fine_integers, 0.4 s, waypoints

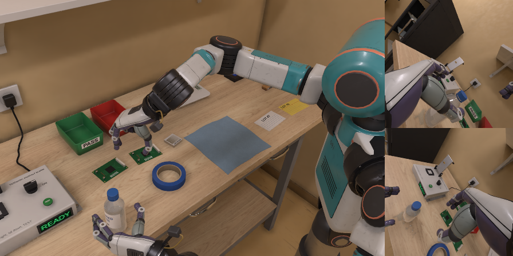R 577 -48 249, 0 0 -100, 98 -22 0, 62, tips 15 9 122, 23 86 123, 6 87 123, -9 31 78, -18 32 70. L 593 89 146, 44 -90 -2, -90 -44 -1, 90, tips 15 5 121, 21 -99 120, 4 -100 123, -12 -100 120, -28 -98 100. Camera 418 619 866, 0 -78 -63, -100 -5 6
57677,-4836,24856,-24481,-19668,-5,6241,1474,882,12194,2345,8585,12276,636,8661,12301,-855,3133,7785,-1843,3225,7004,59339,8862,14621,15525,-9743,15318,9011,1518,542,12147,2093,-9927,12040,380,-10010,12259,-1240,-10025,11970,-2818,-9831,10022

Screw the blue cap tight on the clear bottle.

done
